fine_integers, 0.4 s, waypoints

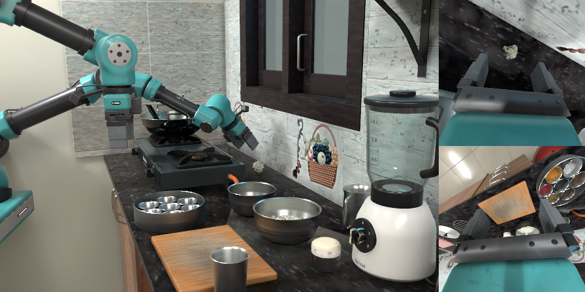R 562 -307 277, 0 0 -100, 0 100 0, 94. L 924 353 118, 59 22 -78, 48 -87 12, 82. Camera 725 -1323 465, 6 98 -20, 100 -6 -2
56194,-30656,27712,1,31411,0,9400,92415,35265,11849,-28032,-7829,-10283,8200

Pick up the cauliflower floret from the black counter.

56203,-30651,27711,1,31416,2,9400,94722,36151,7099,-28914,-2058,-10696,8200
